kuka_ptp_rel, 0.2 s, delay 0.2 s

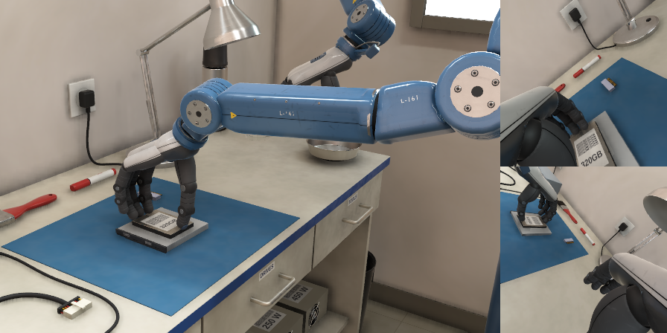R joints 28 67 -96 135 -13 -79 111, 360 -301 140, 0 0 -100, 96 -29 0, 136, tips 21 -15 175, 30 149 177, 5 149 178, -18 150 173, -40 147 146. L joints 26 4 -45 68 27 -48 -11, 714 -112 41, 1 -1 -100, -68 73 -1, 75, tips 21 -20 177, 30 -114 178, 6 -118 178, -18 -112 173, -39 -114 155. Torso joints 620. Camera 830 1014 562, -23 -91 -35, -97 24 3

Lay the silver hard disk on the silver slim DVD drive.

L: GRIP(91.8)
L: SET_thumb({thumb_x -1.2, thumb_y 28.9, thumb_z 2.0})
L: SET_index({index_x 0.1, index_y -19.0, index_z 0.3})
L: SET_middle({middle_x -0.9, middle_y -14.2, middle_z 1.0})
L: SET_ring({ring_x 0.0, ring_y -11.9, ring_z 0.0})
L: SET_little({little_x 0.8, little_y -12.3, little_z -1.7})
